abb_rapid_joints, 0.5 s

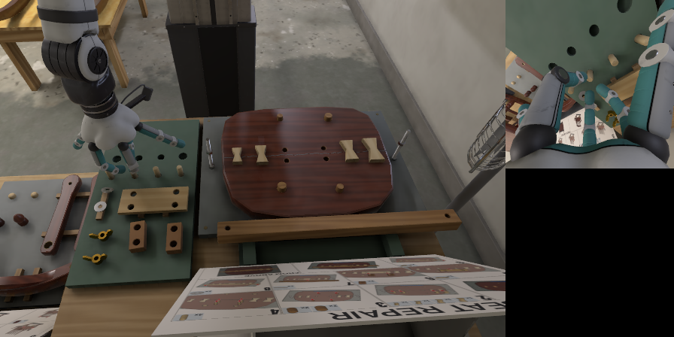R joints 20 51 107 1 21 -19, 516 -168 910, 0 0 -100, 100 -4 0, 23, tips 0 -20 146, 111 -36 131, 11 16 147, -12 16 147, -112 -37 129. Torso joints 867. Base. Camera 958 70 1435, -61 4 -79, 6 100 1
MoveAbsJ [20.4,51.4,107.2,0.7,21.2,-18.9], vmax, fine, tool0;
g_MoveTo 23.1;
Set_thumb [0.0,-19.7,146.3];
Set_index [111.3,-36.2,130.6];
Set_middle [11.5,15.7,146.5];
Set_ring [-11.5,15.6,146.7];
Set_little [-112.2,-36.6,129.3];
Set_torso [867.5];
Set_base [0.0,0.0,0.0];

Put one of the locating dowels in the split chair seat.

MoveAbsJ [20.3,54.5,105.7,0.6,19.7,-19.3], vmax, fine, tool0;
g_MoveTo 22.6;
Set_thumb [0.0,-19.5,146.2];
Set_index [113.3,-36.8,128.6];
Set_middle [11.5,15.9,146.5];
Set_ring [-11.9,16.0,147.0];
Set_little [-112.4,-36.7,129.1];
